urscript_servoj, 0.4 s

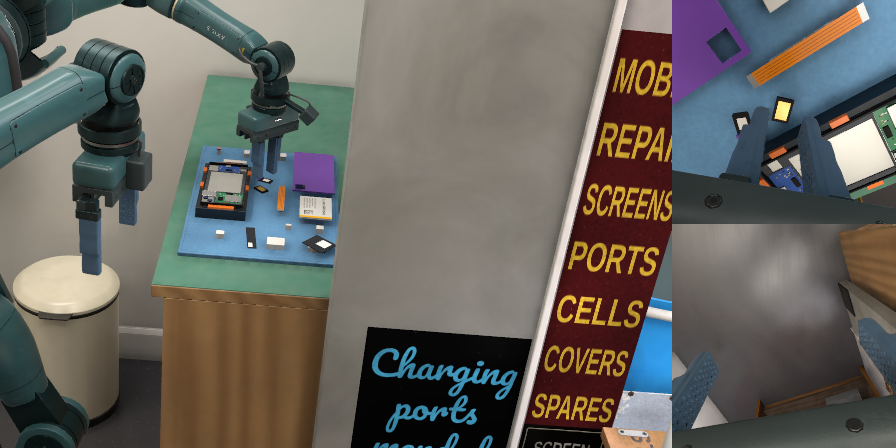R joints 110 55 -90 121 -71 98 -112, 362 -206 262, 0 0 -100, 0 100 0, 110. L joints 90 77 -107 96 -92 73 -16, 414 453 55, 0 0 -100, -57 -82 0, 25. Torso joints 430. Base. Camera 729 -1193 880, -9 87 -48, 98 16 10
servoj([1.9241, 0.9631, -1.5711, 2.1183, -1.2459, 1.7098, -1.9632]) # right
rq_move(0) # right
servoj([1.5759, 1.3526, -1.8670, 1.6793, -1.6010, 1.2808, -0.2780]) # left
rq_move(198) # left
set_torso([0.430])
set_base([0.000, 0.000, 0.0000])

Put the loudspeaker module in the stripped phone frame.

servoj([1.5636, 1.3459, -1.8693, 1.6721, -1.6021, 1.2662, -0.2844]) # left
